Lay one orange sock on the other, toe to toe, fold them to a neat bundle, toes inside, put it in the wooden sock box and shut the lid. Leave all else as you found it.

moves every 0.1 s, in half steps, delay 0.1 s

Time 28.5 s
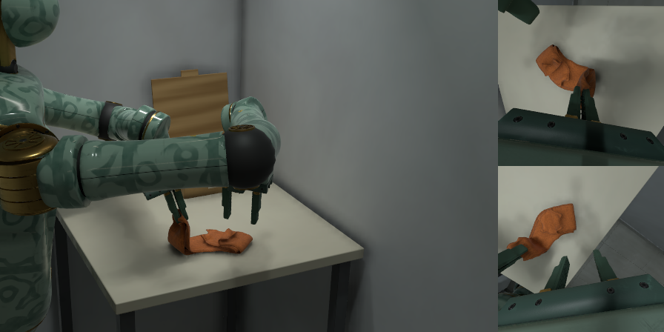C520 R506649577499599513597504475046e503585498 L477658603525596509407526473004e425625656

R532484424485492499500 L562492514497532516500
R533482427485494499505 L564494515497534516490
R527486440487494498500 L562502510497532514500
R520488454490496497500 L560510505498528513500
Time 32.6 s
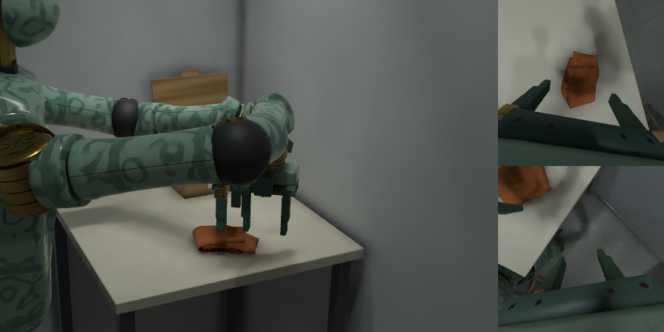C520 R514645558501600500598500481059e501580488 L496659606500600500480500402110e436618645

hold
L499500497500500500500
hold
L498500499
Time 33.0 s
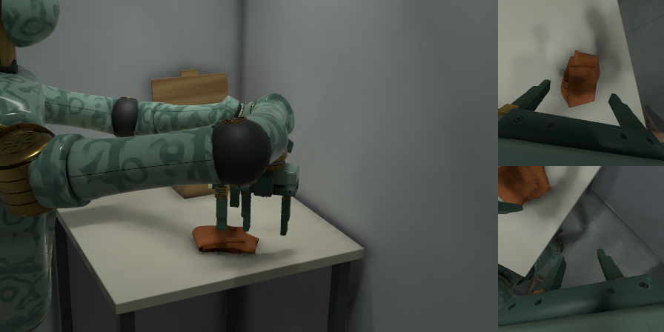C520 R514645558501600500598499481059e501580488 L496659606500600500481500402110e436618645

L497508501
L497522501
L497538501
L497548501500498500500
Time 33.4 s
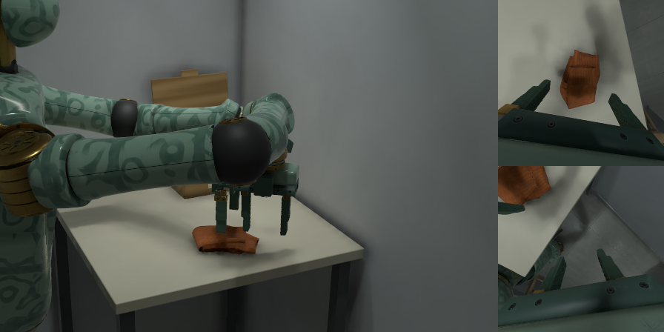C520 R514645558501600500598499481059e501580488 L496662606500600500481500402110e435621644

L498552499
L498550499
L498540499
L498526499499500497470
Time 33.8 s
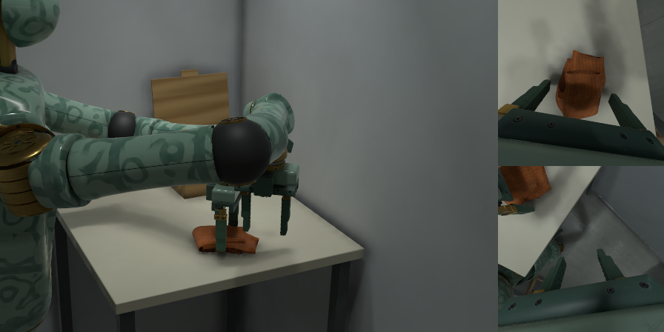C520 R514645558501600500598499481059e501580488 L496673606499600500482500402110e434627643

L500512500
L502502501500500500460
L503498499500500500490
L504498497500500500490
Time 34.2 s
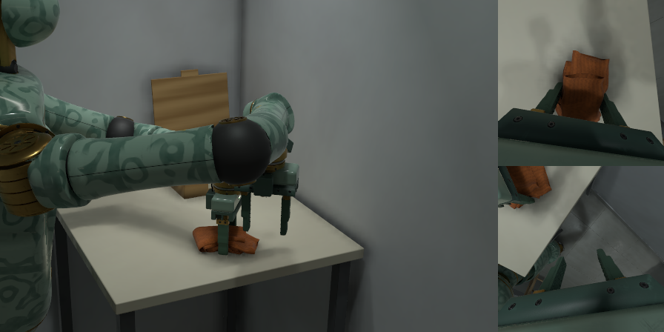C520 R514645558501600500598499481059e501580488 L496676606500600500482500402052e433628642

L503498499500500500490
L503498499500500500490
L501498498501500498490
L501496498
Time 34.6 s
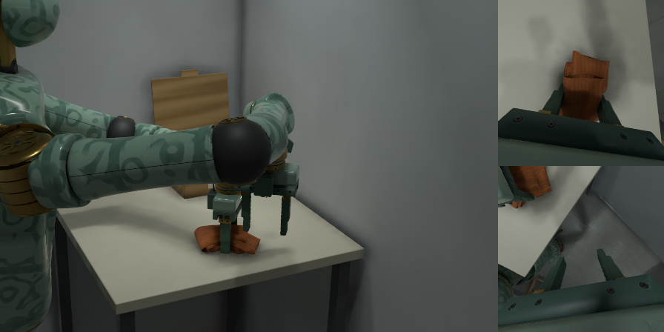C520 R514645558501600500598499481059e501580488 L497676606500600500482500402042e434628642

L500488500500500500490
L500478500500500500490
L500460500500500500490
L500446500500500500490
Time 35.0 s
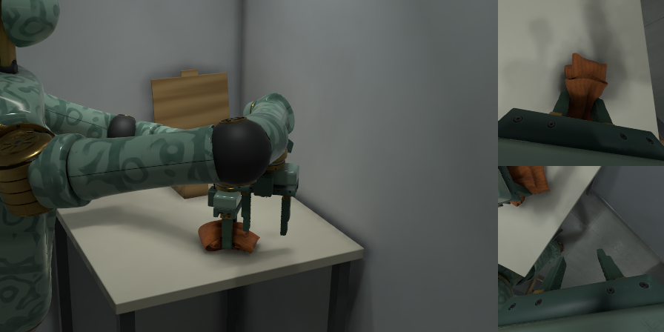C520 R514645558501600500598499481059e501580488 L497672606501600500482500402028e435625642

L500438500500500500490e511468505
L498442499
L498456499
L500470500
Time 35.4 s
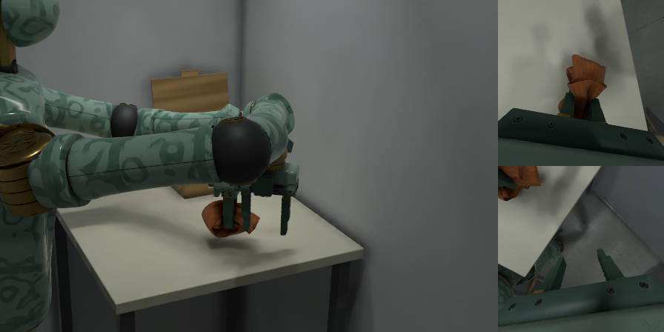C520 R514645558501600500598499481059e501580488 L497660606501600500482500402019e436619644

L500484500
hold
hold
hold
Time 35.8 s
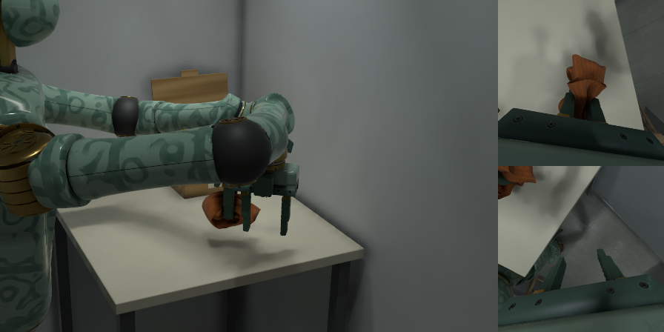C520 R514645558501600500598499481059e501580488 L497657606501600500482500402019e437617644

L497492510
L496482522500496500500
L493466541500492500500
L489454559500490500500
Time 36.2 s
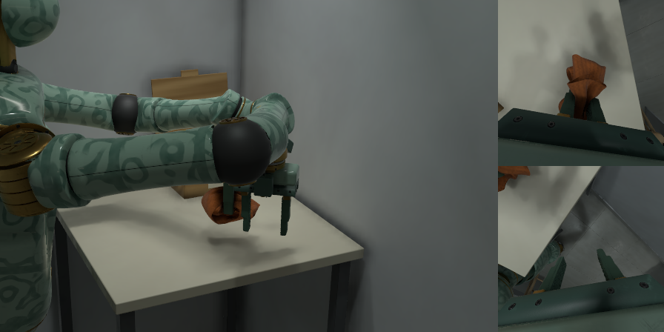C520 R514645558501600500598499481059e501580488 L496654611501600500484500401019e436614648

L487450574500488500500
L486452584499486502500
L486464589499486502500e472478544
L484474597502484501500e466488543
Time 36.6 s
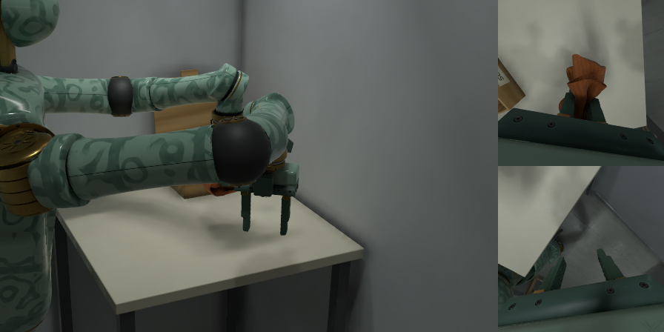C520 R514645558501600500598500481059e501580488 L493644631500600499496499400019e430608658

L483486599502484501500e465494541
L483494599500484500500e465496536
L483500599500482500500e466500533
L483500599502482501500e469500527
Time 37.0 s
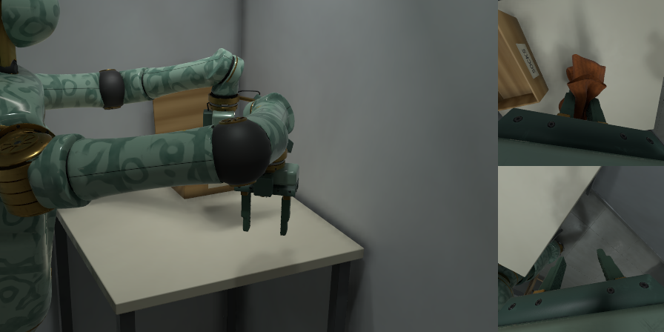C520 R514645558501600500598499481059e501580488 L490642650500600499507499400018e422607666

L483500599502484501500e473500523
L483498599502484501500
L483498599502484501500
L483498599500484500500
